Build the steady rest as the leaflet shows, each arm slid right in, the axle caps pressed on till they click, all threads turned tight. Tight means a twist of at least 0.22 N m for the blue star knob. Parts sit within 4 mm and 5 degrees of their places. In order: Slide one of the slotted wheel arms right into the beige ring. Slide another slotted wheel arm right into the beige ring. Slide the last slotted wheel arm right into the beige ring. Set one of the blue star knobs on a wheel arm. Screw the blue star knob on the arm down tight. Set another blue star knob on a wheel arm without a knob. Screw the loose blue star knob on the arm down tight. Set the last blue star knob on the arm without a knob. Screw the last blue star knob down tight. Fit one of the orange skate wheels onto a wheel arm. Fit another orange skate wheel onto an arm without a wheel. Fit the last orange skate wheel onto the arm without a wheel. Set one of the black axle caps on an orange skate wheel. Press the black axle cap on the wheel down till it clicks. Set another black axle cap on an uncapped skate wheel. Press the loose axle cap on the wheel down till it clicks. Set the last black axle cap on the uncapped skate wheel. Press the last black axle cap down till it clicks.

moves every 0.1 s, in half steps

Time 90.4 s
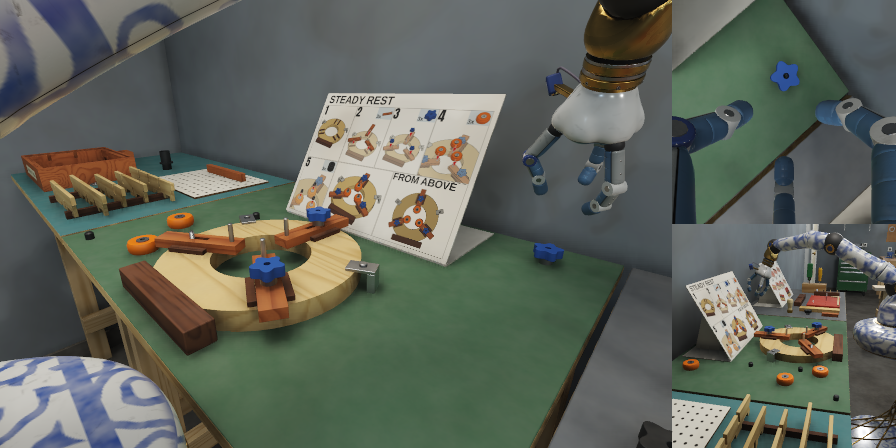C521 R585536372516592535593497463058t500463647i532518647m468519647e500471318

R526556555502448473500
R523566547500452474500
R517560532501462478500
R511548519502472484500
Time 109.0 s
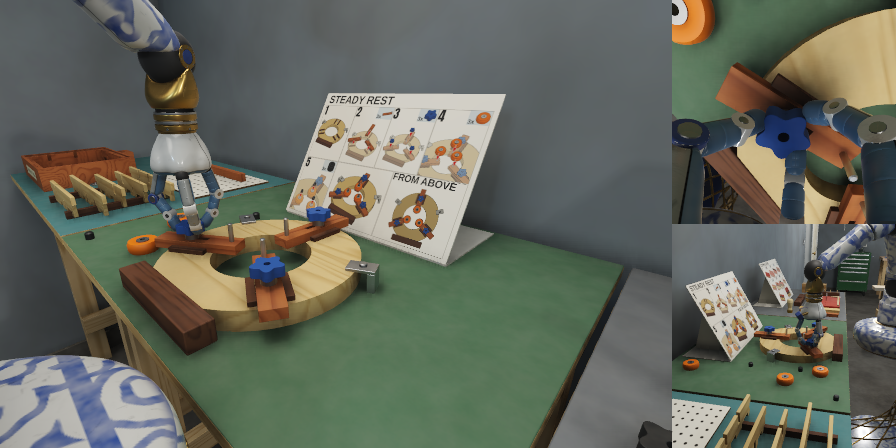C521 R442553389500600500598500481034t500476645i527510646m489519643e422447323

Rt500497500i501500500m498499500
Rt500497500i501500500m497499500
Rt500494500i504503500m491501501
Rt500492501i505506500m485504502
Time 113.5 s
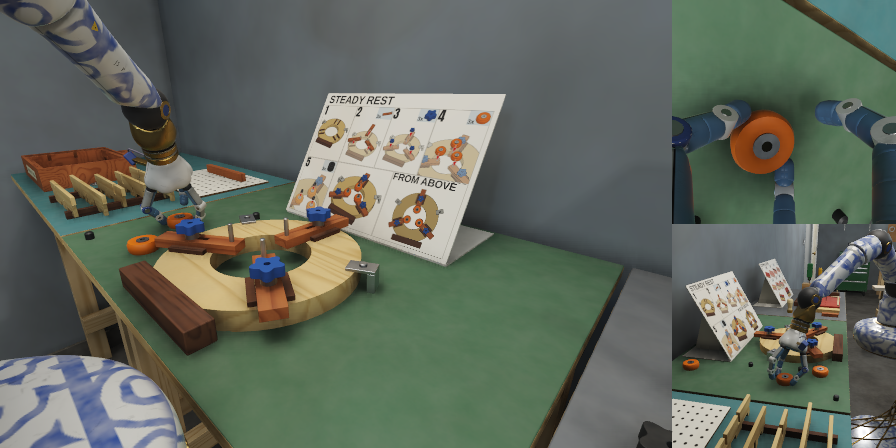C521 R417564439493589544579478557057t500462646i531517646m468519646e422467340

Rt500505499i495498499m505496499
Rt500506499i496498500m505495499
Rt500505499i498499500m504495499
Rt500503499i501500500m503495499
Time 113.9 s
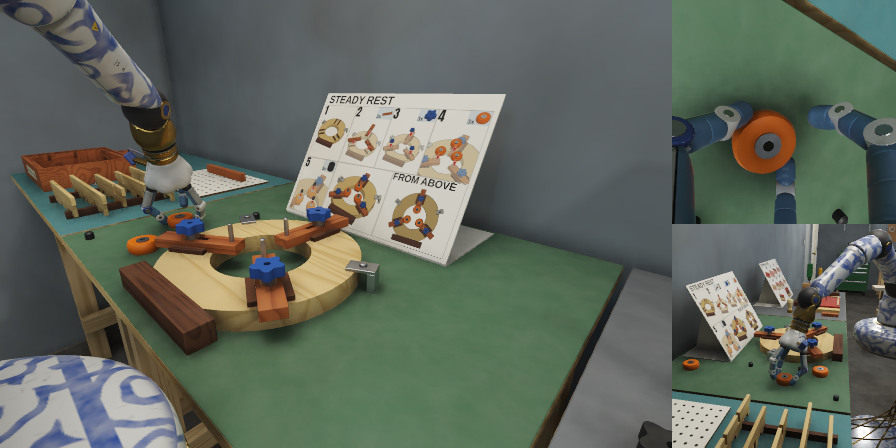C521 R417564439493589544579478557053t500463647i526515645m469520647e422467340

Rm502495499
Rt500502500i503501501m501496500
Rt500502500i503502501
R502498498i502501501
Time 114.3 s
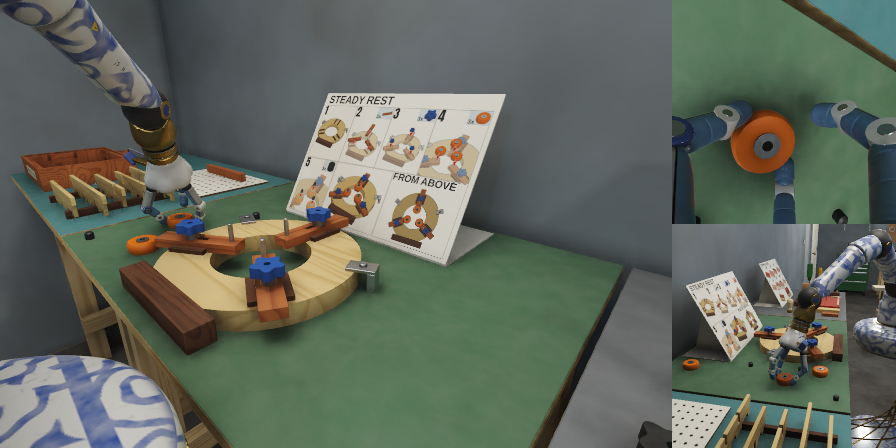C521 R417564439493589544579478557056t500463647i529516646m468519647e422467340

Rm502497499
hold
Ri501501500m502498499
hold
R500494500t500501500
R502474498t500502500
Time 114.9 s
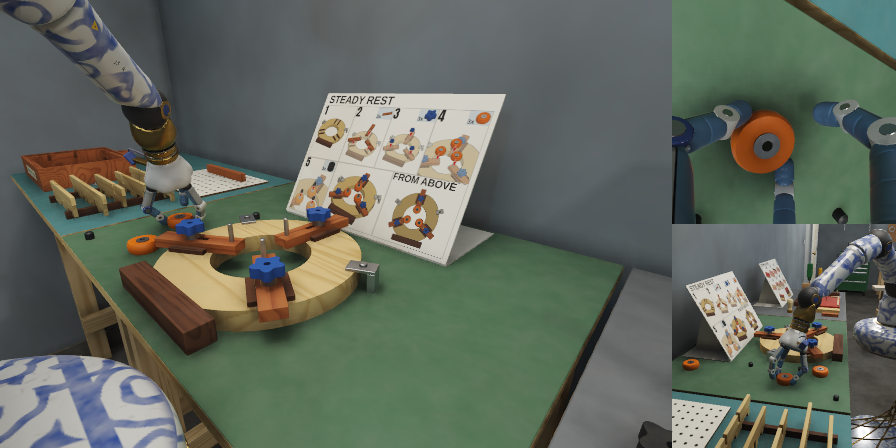C521 R417564438493590544579478557057t500462647i530517646m468519647e422466339

R507448495500502500500t500503499i498499499m504496499e493474481
R520424485500508500500t500504499
R535412475500512500500
R557418460498514500500i499499500
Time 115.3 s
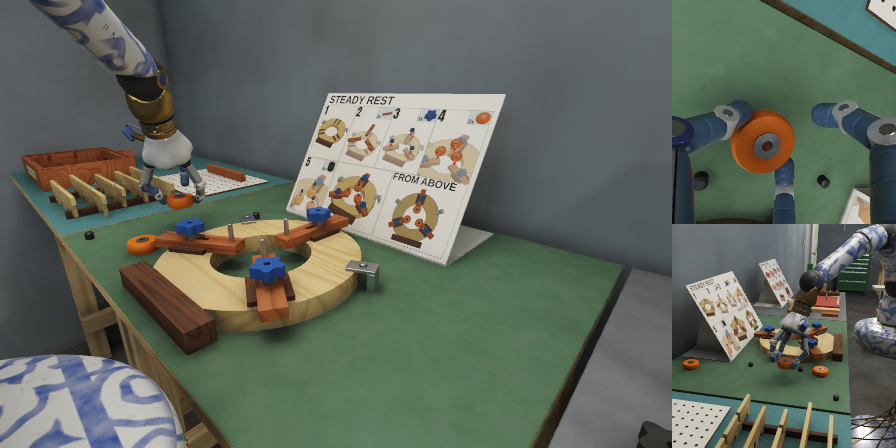C521 R421549436496589545582478553055t500463647i528517645m468519647e422458333

R572434451498516500500
R583454444498516498500
R588468439498518498500m503497499
R592482438498518500500t500502499i501501500m502497499
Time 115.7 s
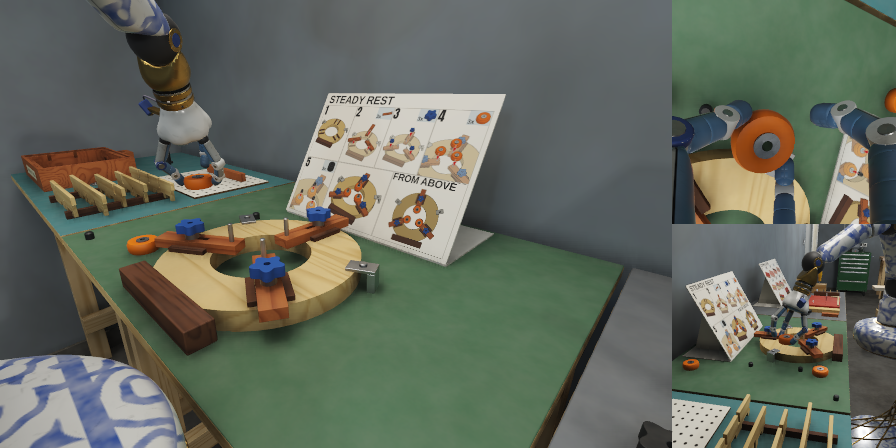C521 R438538424501589545588478543055t500463647i528516646m468519647e427446323

R592490438498518500500i501501501m502497500
R594496436498518500500t500502500i502501501m501498500
R594500436498518500500t500504499i499499500m504496499
R594500438498518500500t500505499i496498499m506495498
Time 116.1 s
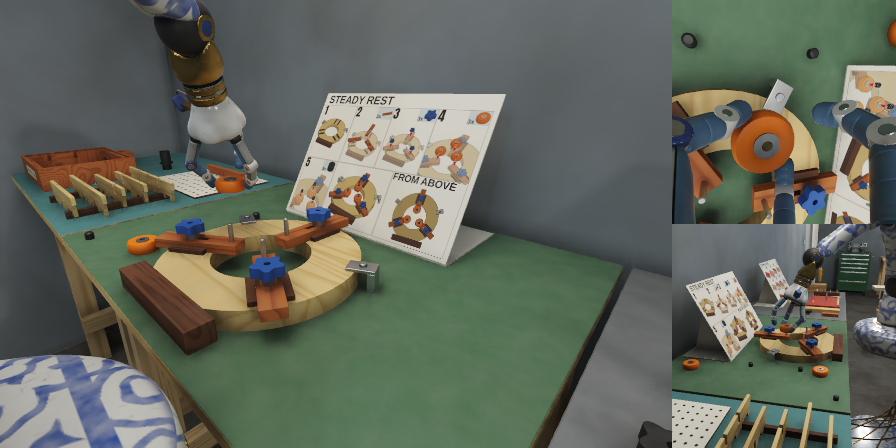C521 R458537411506589544593479531056t500463647i529517646m468519647e435439315

R592500438498518500500i497498499
R590502439500516498500t500503500i499500500m504496499
R587508441500514498500i502501501m502496500
R564522456500512500500t500502500
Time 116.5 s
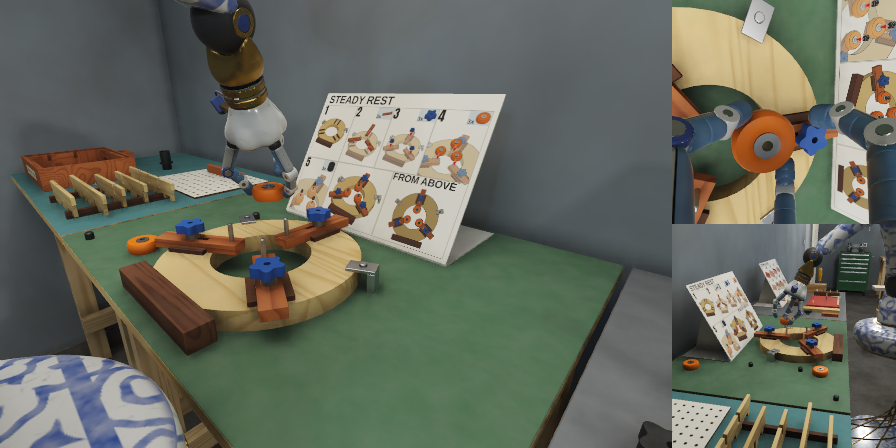C521 R478538397511589543596478520054t500463647i527516646m469519647e442435309

R539534474500508500500i502501500m501497499
R517526490i502501500m502497499
R505508495498502500500t500501499m502498499
R502500498
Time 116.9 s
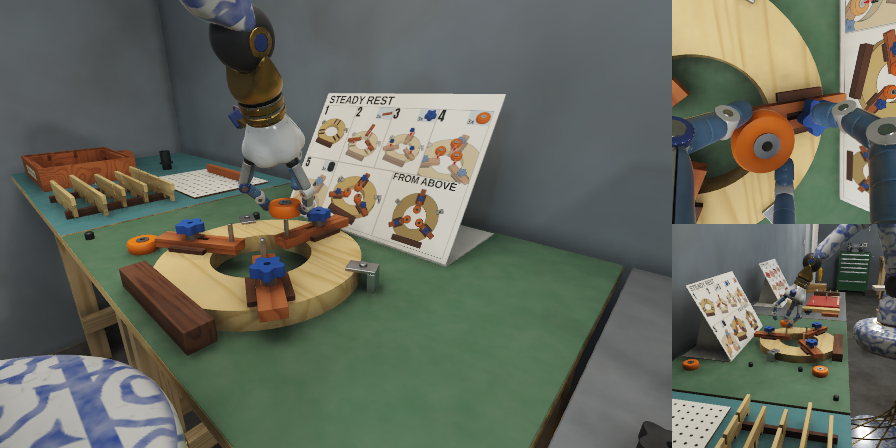C521 R483543394513590543596479516056t500463647i529517646m468519647e445435310

hold
Rt500504499i498499499m504496499
Rt500506499i496498499m506495498
R498502500
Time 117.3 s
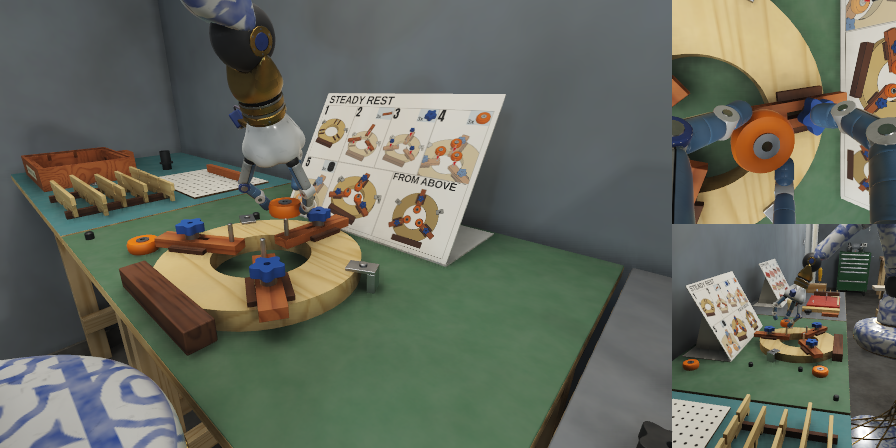C521 R483543394513590542596479516054t500463646i527516645m469519646e444435310

R498506502498500498500
R499508504496500499500m505495499
R498510502t500503499i501500500m503495499
R500516500t500502500i502501501m502496500
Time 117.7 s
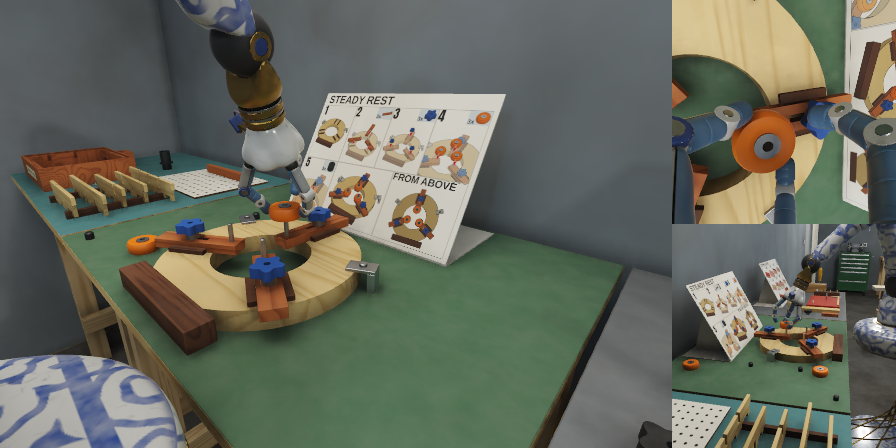C521 R483545394513590541596478516053t500463646i526515645m469519646e444437312

R502528500i503502501m501496500
R500534500t500502500m501497500
R500530500i502501500
R500522500i502501500m502498499
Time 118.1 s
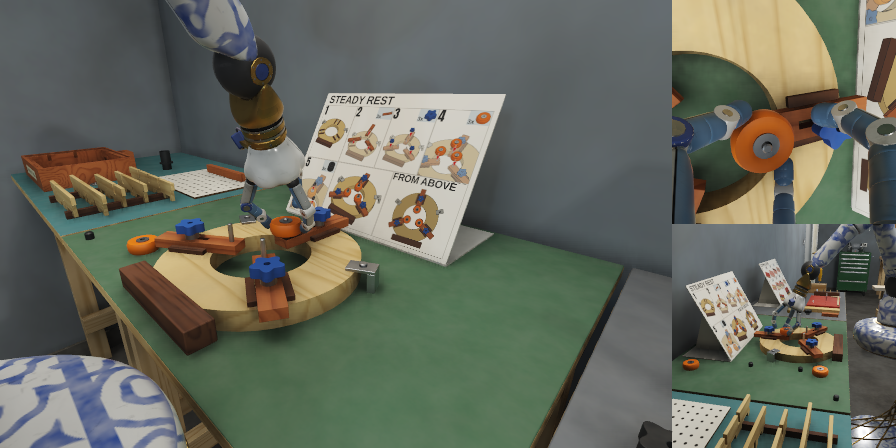C521 R483552394513590541596478516056t500463647i529517646m468519647e446439315

R500510500
hold
Rt500503499i499499500m504497499
Rt500505499i496498499m507495499
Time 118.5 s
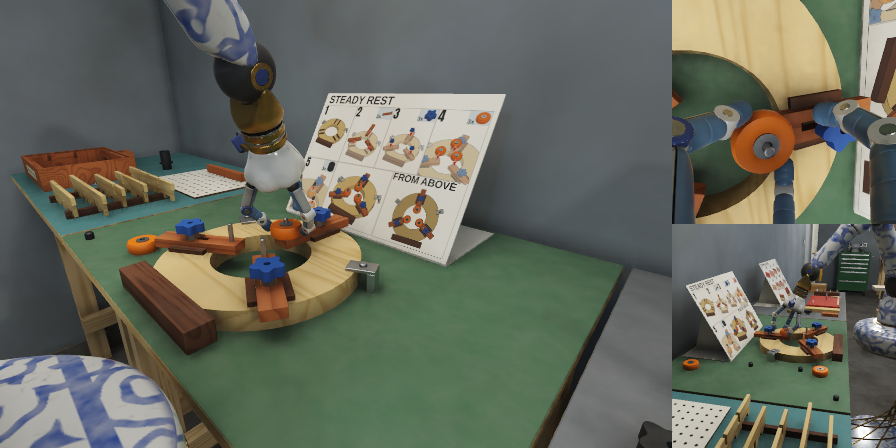C521 R483552394513590541596479516056t500463647i529517646m468519647e446439316

Rt500502500i498499500m503498500
Rt500499500i501501500m499500500
Ri503502500
R500500500t500498500i504502500m498501500
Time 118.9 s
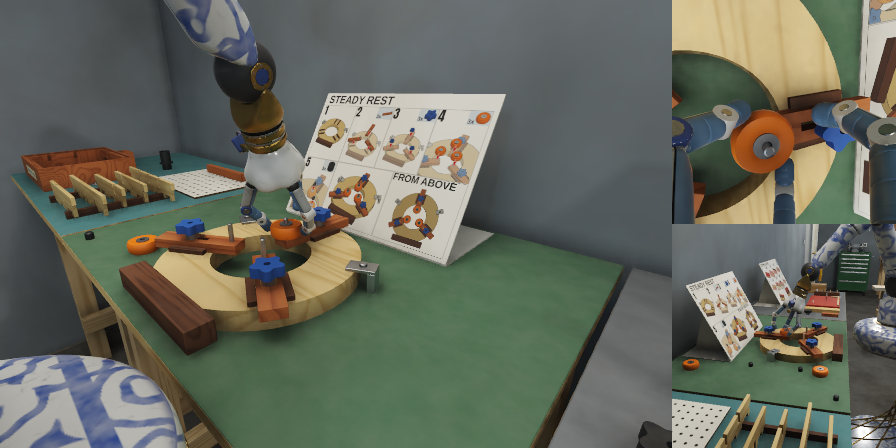C521 R483552394513590541596479516058t500462647i529517646m467520647e446439316

Rt500498500i504502500m497501500
Rt500497500i504502500m497501500
Rt500493500i508505501m493503500
Rm495503500
hold
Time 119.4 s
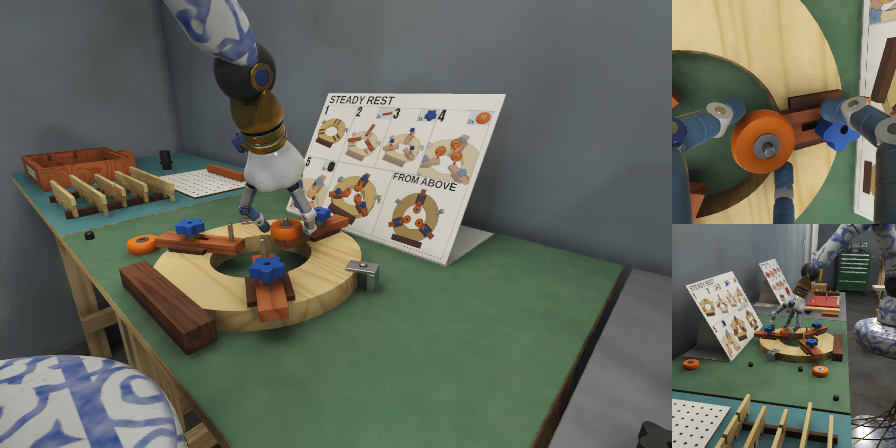C521 R483552394513590541596479516071t500456647i537521647m462522647e446439316

Ri503502500
hold
hold
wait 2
R496478501500498500500
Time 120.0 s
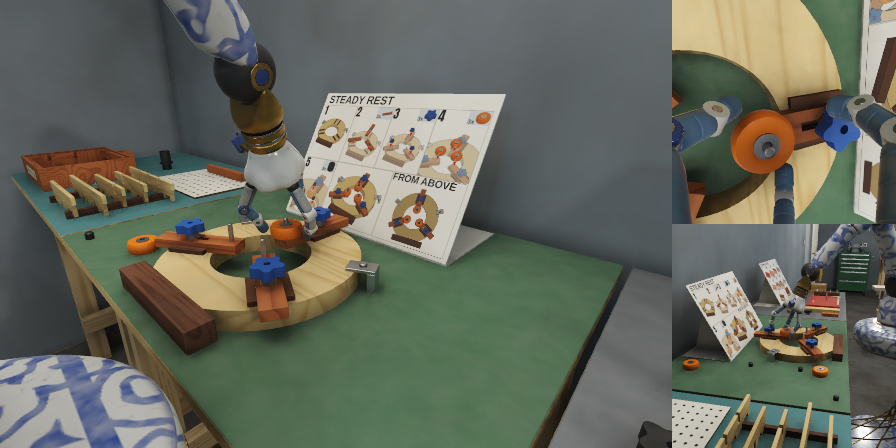C521 R483552394513590541596479516076t500454647i540523647m461523647e446439316

R488456502500494500500
R466442501498488500500e469482470
R442440504496480499500
R418454508496474499500
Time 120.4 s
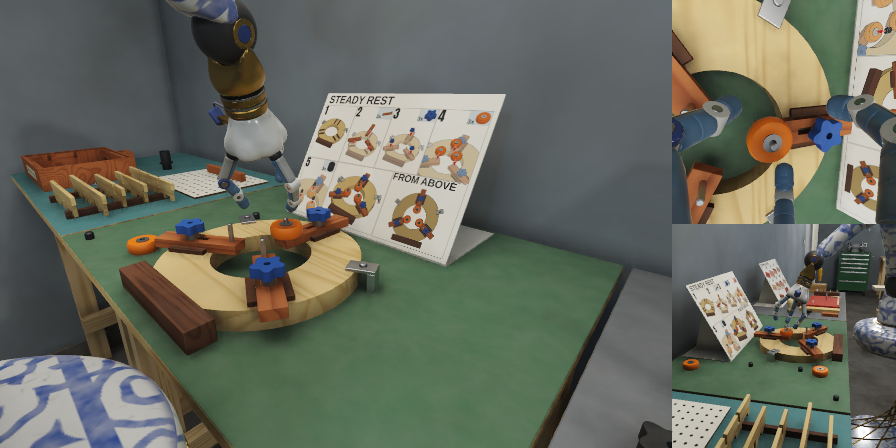C521 R473540395509591541594478527076t500454647i540523647m461523647e441435310

R407474511496470501500m499500500
R401488512496468501500
R398496510496466501500
R398498510498464500500
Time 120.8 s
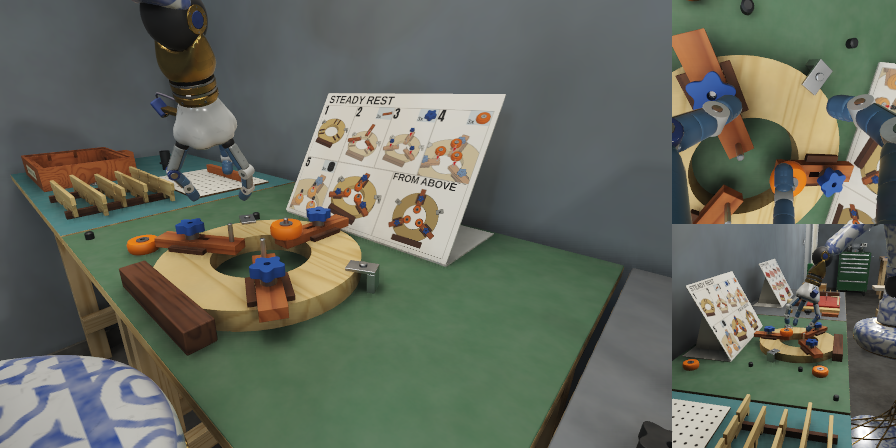C521 R451538398500592539584479550076t500454647i540523647m460523647e437434307

R400500510498464502500
R401502512500464502500
R399508514500464502500t500499500i501500500
R403518514502466502500
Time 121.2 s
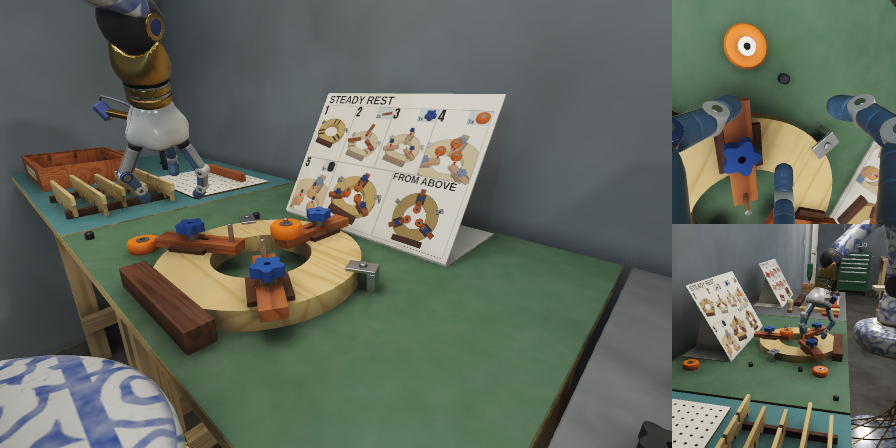C521 R430539401489592537568480570076t500454647i540523647m460523647e434435308

R407530515502468502500
R420550518505470503500
R436562519505474503500
R462560516504480501500
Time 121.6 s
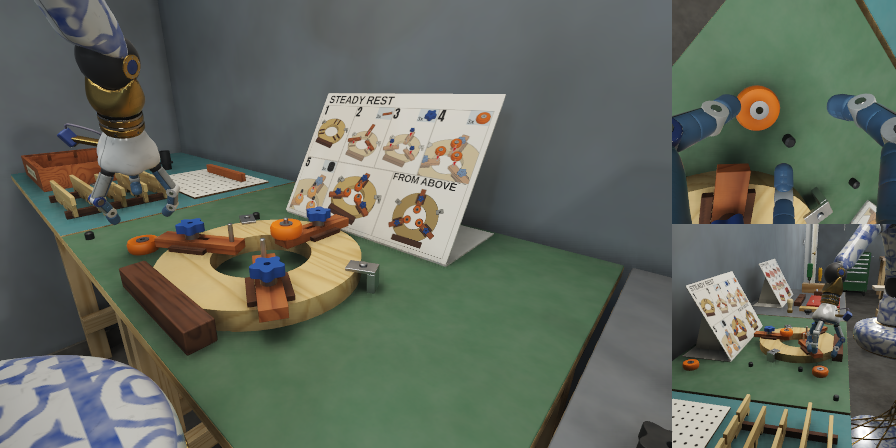C521 R414550404481591536553479582077t500453647i540523647m460523647e431440317

R481550511502486502500
R495528507
R500510502502498502500
hold
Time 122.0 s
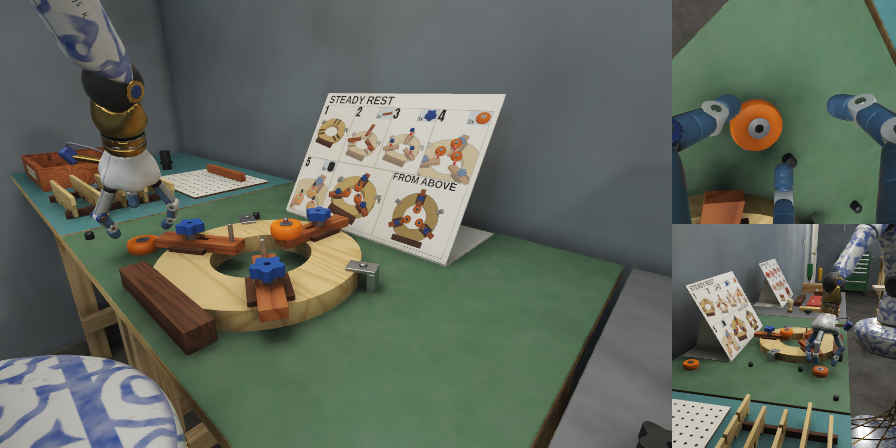C521 R412556405478591536549478584077t500453647i540523647m460523647e433444322

hold
R499518504498500500500
R495538507
R495540507
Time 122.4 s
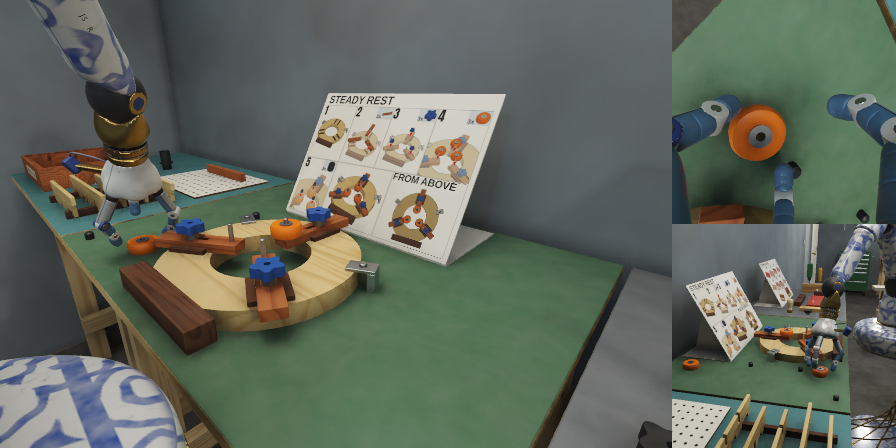C521 R411561406478591535549479585077t500453647i540523647m460523647e433446325

R496530503t500503500i498499500m502499500
R498516500i496498500m504498500
R502506498t500505499i494497499m506497499
Rt500504500i497498500m503498500
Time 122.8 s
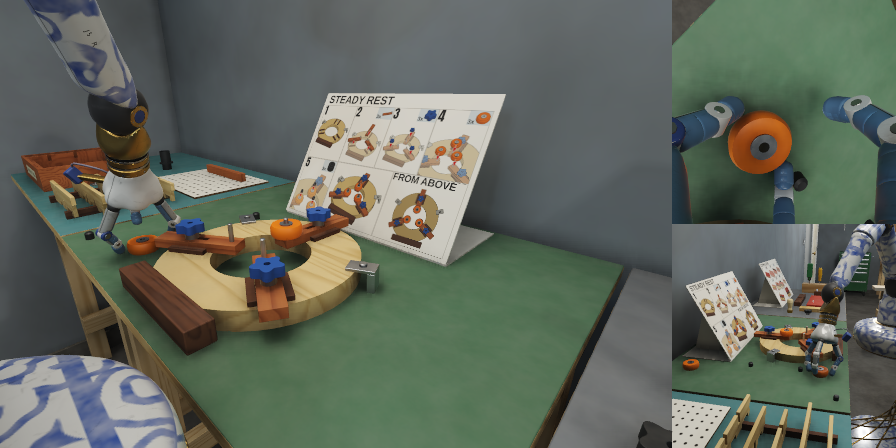C521 R411564406478591535549479585071t500456647i537522647m463521647e433448327

R502500498t500503500i497498500m503498500
Rt500505499i495497499m506497499
Rt500504500i496498500m504498500
Rt500501500i499499500m502499500
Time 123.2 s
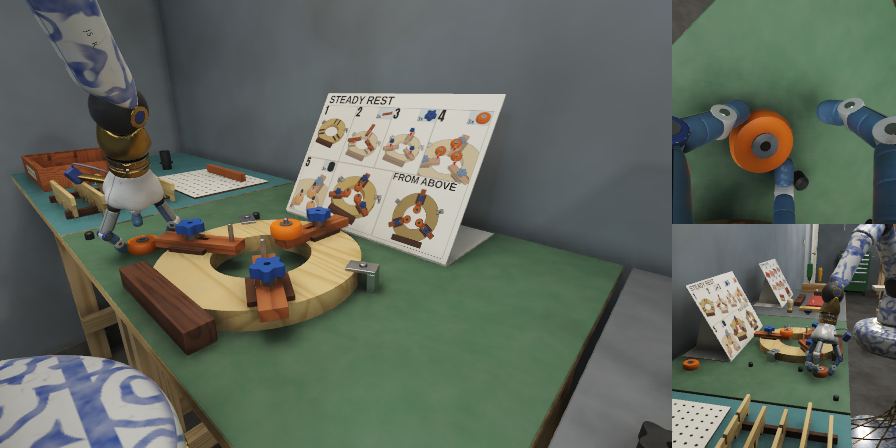C521 R411564406478591535549479585060t500461646i532519646m468519646e433448327

Rt500504500i496498499m504497499
Rm505497499
Rt500505499i495497499m506496499
Ri496498500
Rt500505499i497498500m505495499
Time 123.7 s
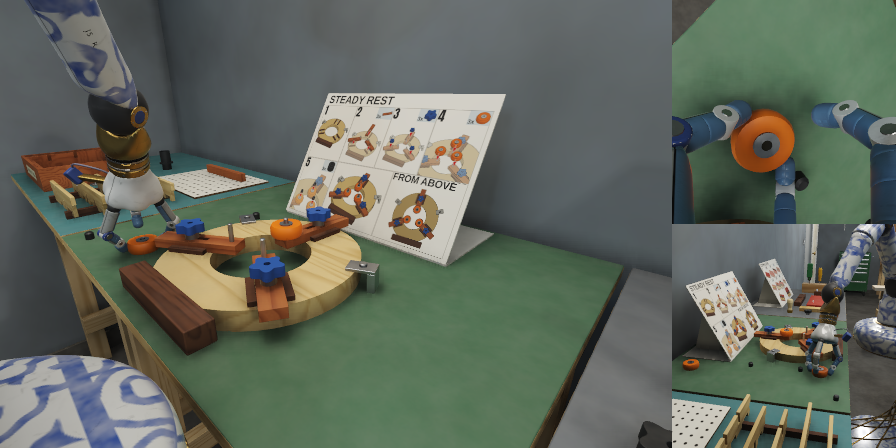C521 R411564406478591535549479585055t500462646i528516645m470519646e433448327

Rm504495499
hold
R502488498500502500500
R504466497t500504499i501500500m503495499
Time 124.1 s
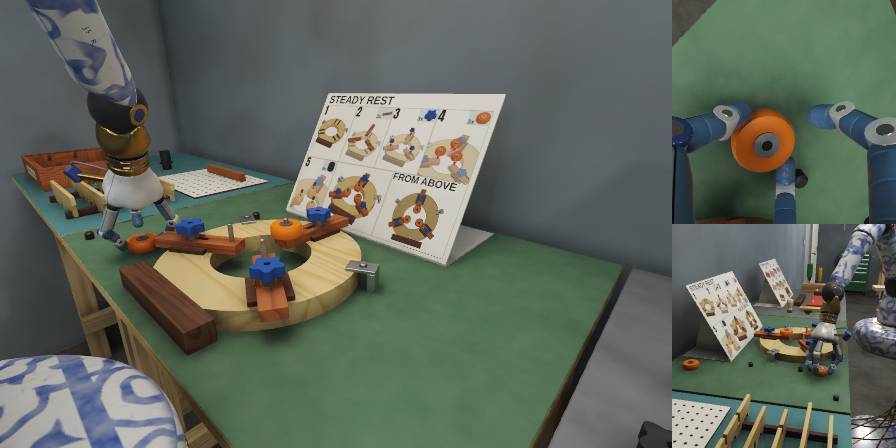C521 R411562406478591535550479584053t500463646i527515645m470519646e433448326

R511440492500504500500t500503499i501501500m502495499
R524420486498508500500t500503500i502501501
R539416478498510500500
R558422469498512498500t500504500i499500500m504495499
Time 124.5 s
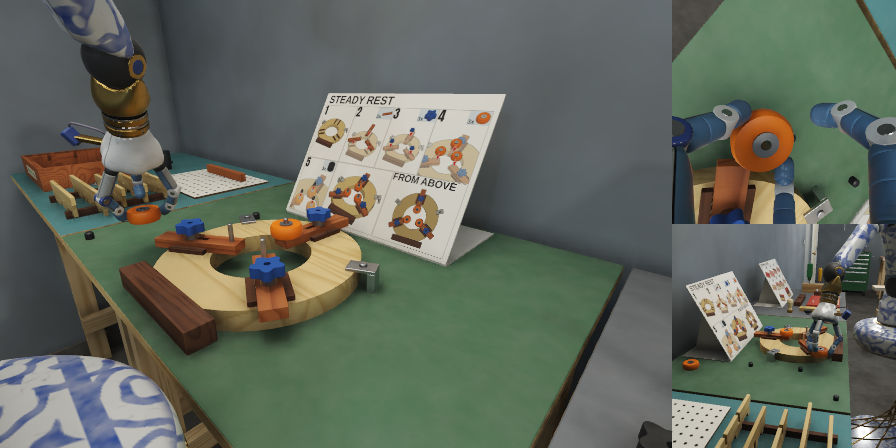C521 R416548404480591536554479582055t500462647i528516646m469518646e434440316

R573440461498512498500t500505499
R583456456498514500500t500504499i499500500m503496499
R591472455498514500500t500503499i501501500m502497499
R592484453498514500500t500502500i503501501m501497500
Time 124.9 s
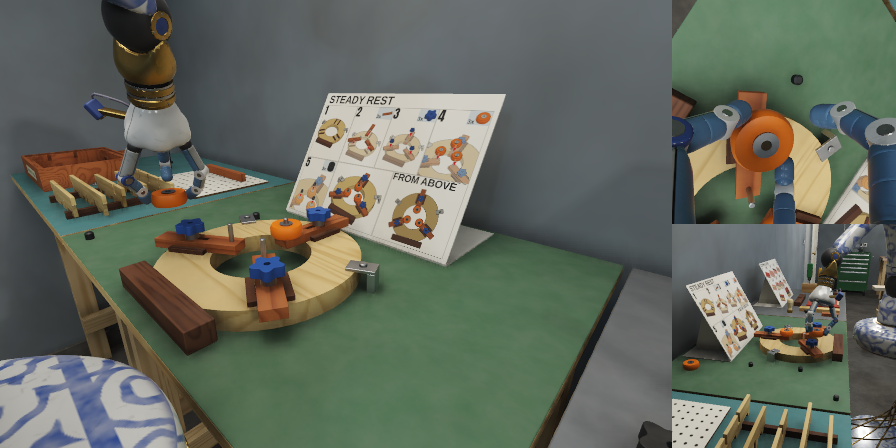C521 R436538393484591538562480576055t500462647i528516646m469519647e439433304

R592492453500514498500m501498500
R594498452500514498500
R594500450498514500500
R594500452498514500500t500502499
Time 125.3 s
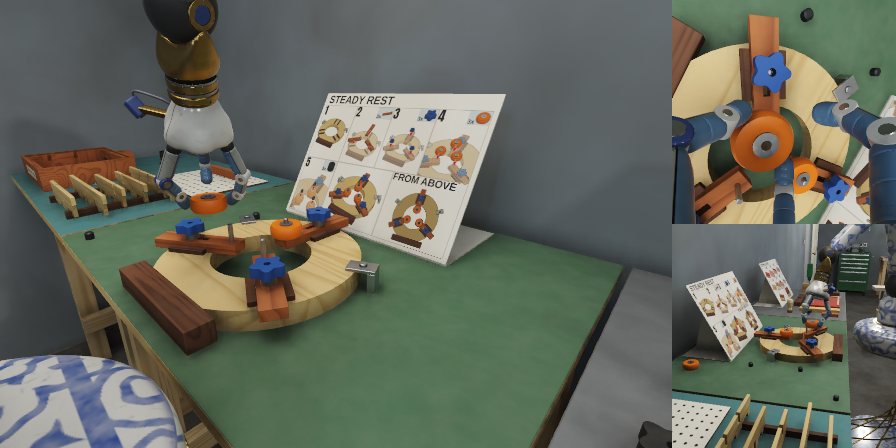C521 R456537383488591539570480569057t500462647i530517646m468519647e445430296

R592502453500514500500i501501500
R590506453500512500500t500501499
R577516461500510500500t500502500
R551530475500508498500t500504499i497499499m505496498
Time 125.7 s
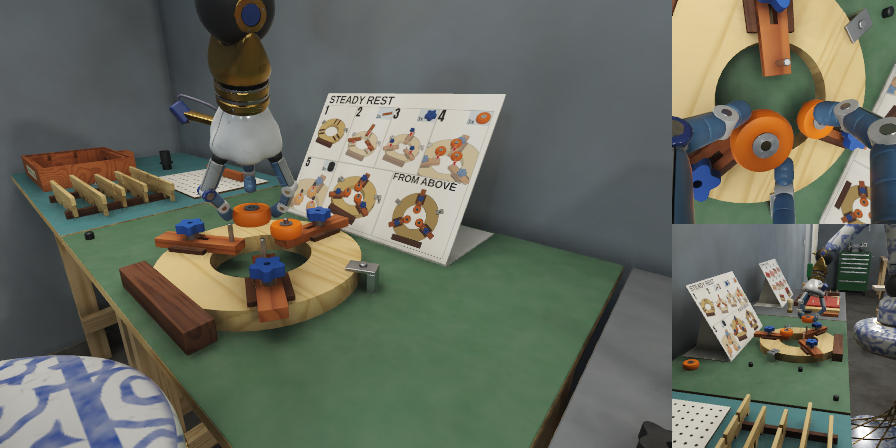C521 R472538374490591540575480563058t500462646i530518646m468519647e449429293

R525530488t500505499i496498499m506495498e503506520
R508516497t500505499i496497499m507495498e498504512
Rt500505499
R500498500500502500500i499499500m504495499
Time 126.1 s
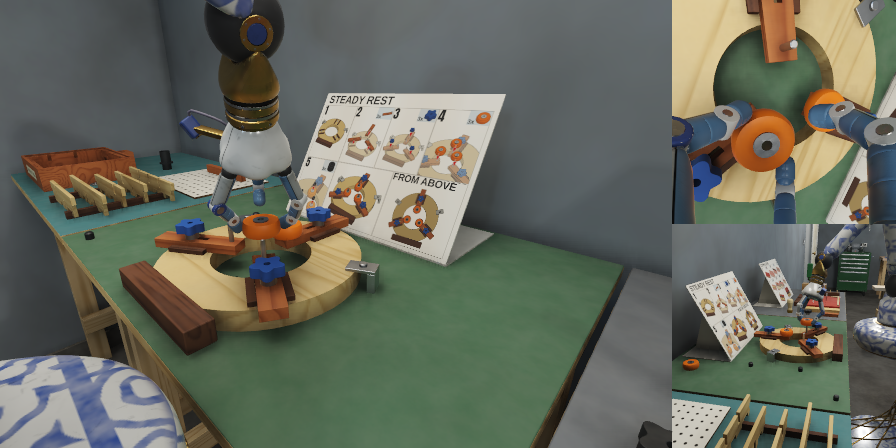C521 R475543373492591540576480562053t500463646i527515645m470519646e450430295

R500498500t500504499i501501500m502496499
R500502500498500500500t500502500i502502501m501496500
R500506498496500501500i503502501m501497500
R500510498496500501500m501497500
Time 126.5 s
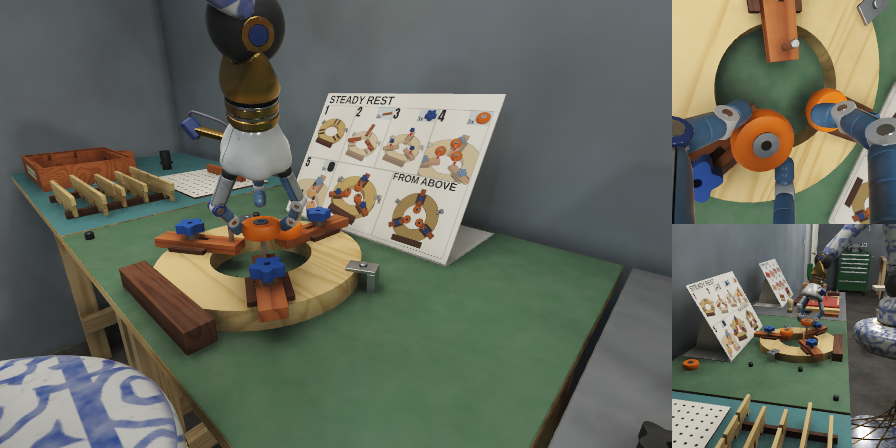C521 R475543372492592539576481561055t500462647i528516646m468519647e450430296

R500514500i502501500
R500520500t500502499m501498499
R500528500
R500532500i501501500
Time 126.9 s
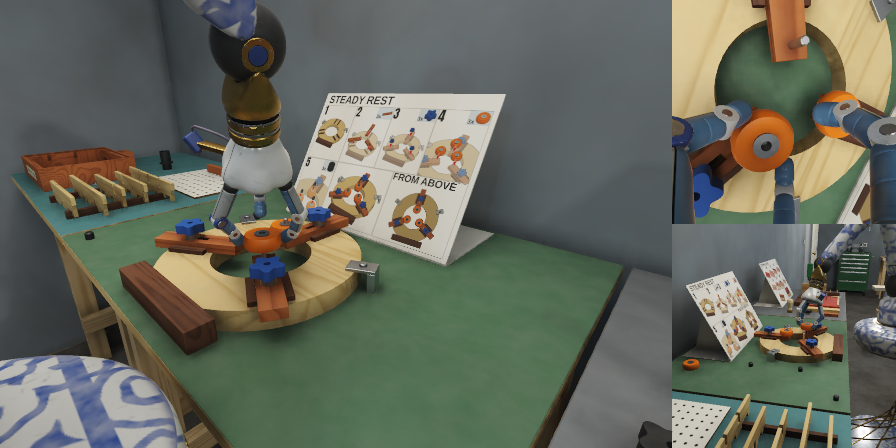C521 R475549372492592538576481562057t500462646i530517646m468519647e451431299

R500530500t500503500i498499500m505496499
R500520500t500505499i496498499m507495498
Ri496497499
hold
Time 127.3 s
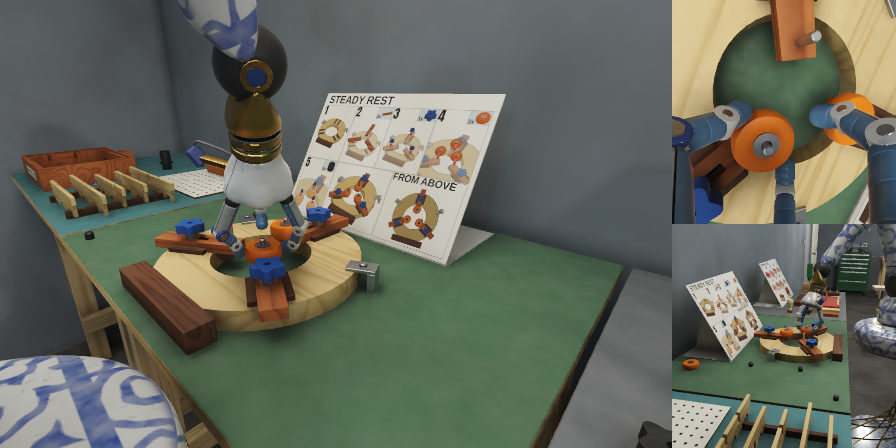C521 R475552372492592538576481562053t500463646i527516645m469519646e453432302

R500500500t500504499i500499500m504495499
Rt500503500i502501501m502496500
Rt500501500i501501500m501498500
Rt500501500i499500500m501500500
Rt500499500i500500499m500501500
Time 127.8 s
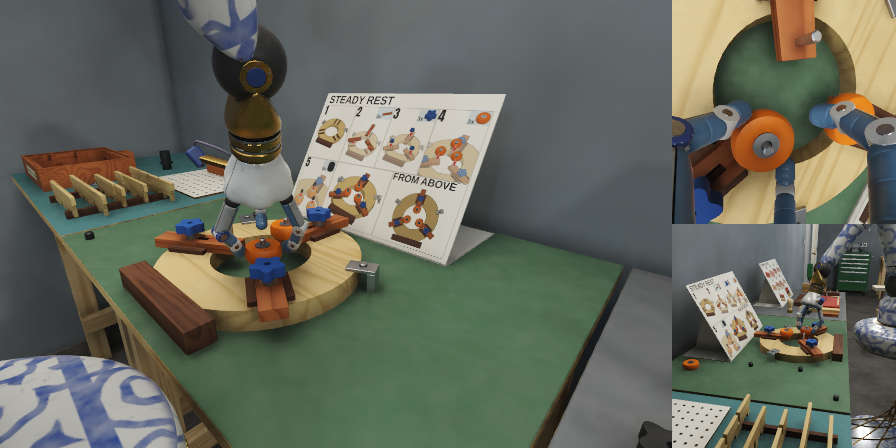C521 R475552372492592538576481562055t500462647i527516646m469519647e453432302

Rt500498500i501501500m499501500
Rt500498500i502501500m498501500
Rt500497499i503502500m497501499
Rt500492500i511506501m492503500
Rt500494500
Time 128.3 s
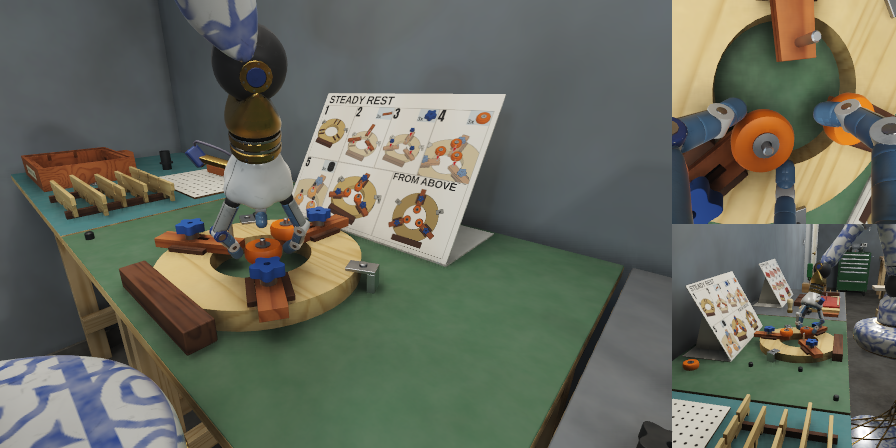C521 R475552372492592538576481562066t500456646i533519646m464522646e453432302

Ri509505501
hold
Rm499500500
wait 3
R500484500
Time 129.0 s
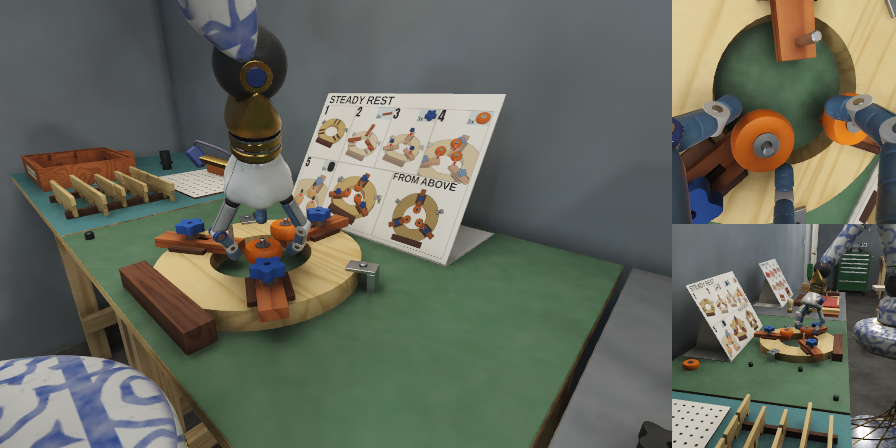C521 R475552372492592538576481562075t500454647i539522647m460523647e453432302

R500466500
R500448498
R502438498
R502442498
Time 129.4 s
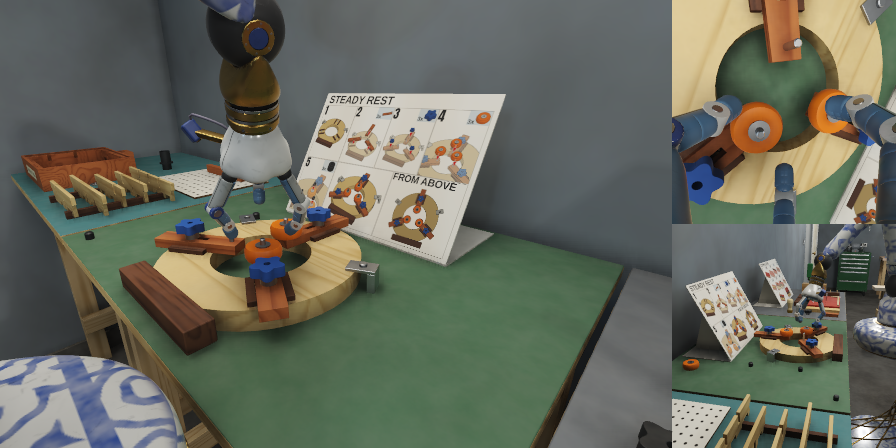C521 R475542372492592539577481562075t500454647i539522647m460523647e450430295

R500458500
R500478500
hold
hold
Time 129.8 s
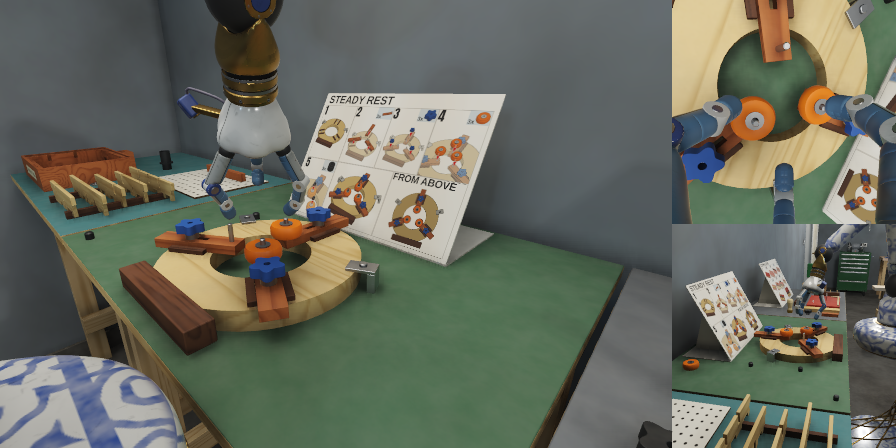C521 R475537372492592538577481562075t500454647i539522647m460523647e449428291

hold
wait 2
B500503500
B499508500
B499515500
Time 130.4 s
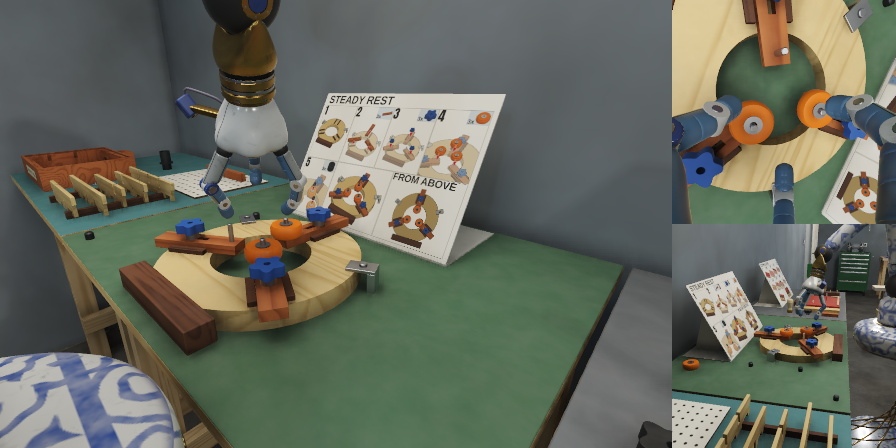C521 R474537374492592539577481562075t500454647i539522647m460523647e447428292

B499521500
B498526500
B498531500
B498537500
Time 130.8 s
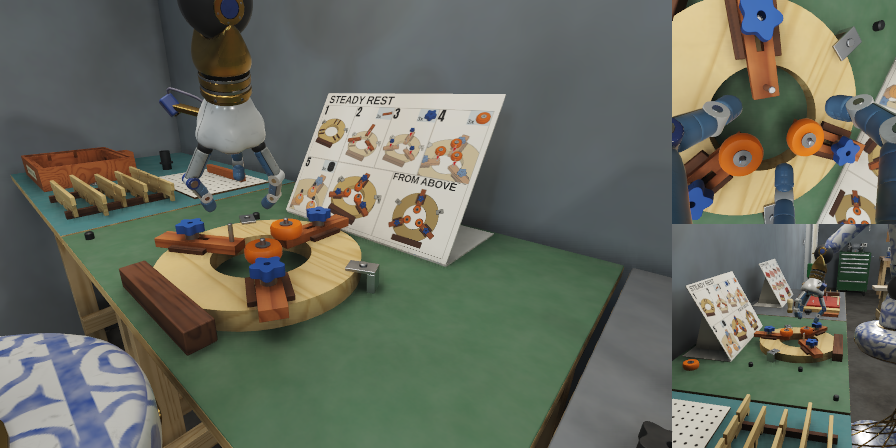C521 R465537382492592539576481562075t500454647i539522647m460523647e439428300

B497541500
B497544500
B497546500
B497548499
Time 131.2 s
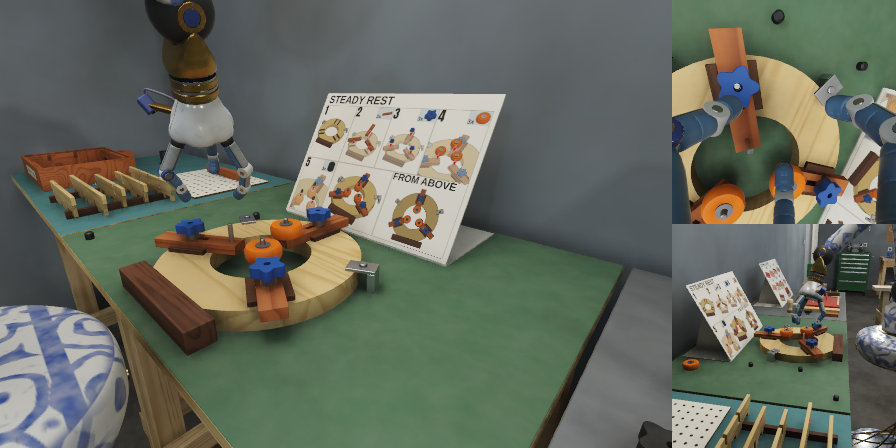C521 R450537394492592539577481562075t500454647i539522647m460523647e426428312

B496550499
B496550500
B497549500
B497547500
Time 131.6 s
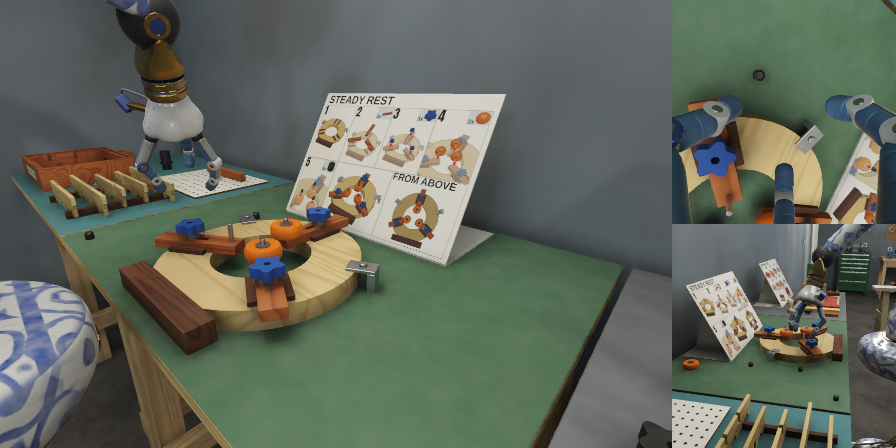C521 R434537408492592539577481561075t500454647i539522647m460523647e410428326

B497545500
B497542500
B497538500
B498534500
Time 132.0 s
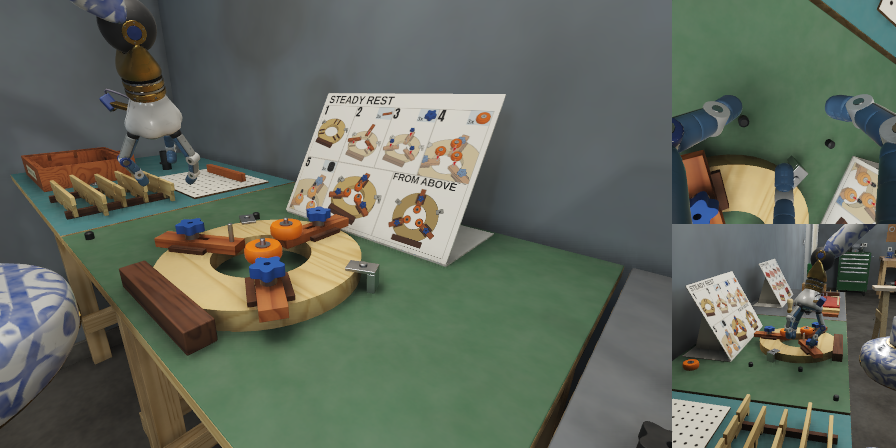C521 R423537419492592538577481561075t500454647i539522647m460523647e396428338

B498529500
B498523500
B499517500
B499511500
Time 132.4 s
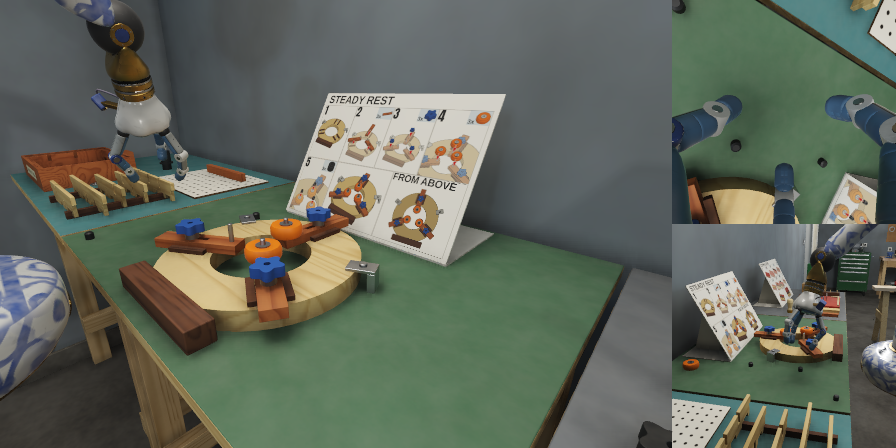C521 R415537426492592538577481561075t500454647i539522647m460523647e388428345

B500505500
hold
hold
hold
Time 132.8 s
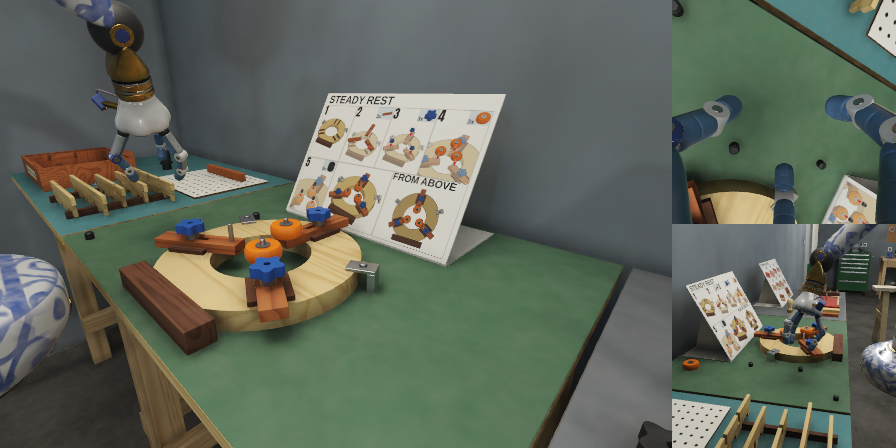C521 R414537426492592538577481561075t500454647i539522647m460523647e387428346

hold
R507480509500502500500
R518462524500506498500
R538468551500516498500
